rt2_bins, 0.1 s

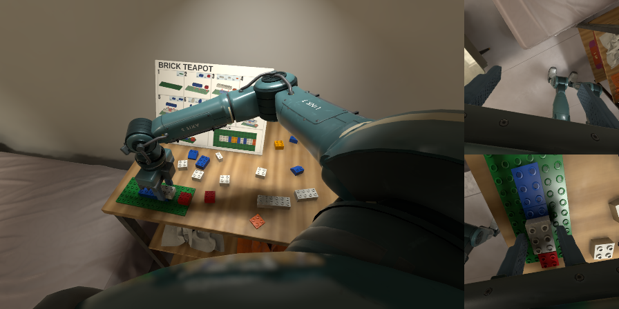R 476 -107 49, 0 0 -100, 63 -78 0, 43. L 452 363 297, 0 0 -100, 0 -100 0, 110. Base. Head -39 46. Camera 92 -51 544, 54 -44 -72, -63 -78 0

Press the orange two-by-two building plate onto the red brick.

0 128 128 129 128 128 127 156 128 128 128 128 128 128 0 128 128 128 128 128
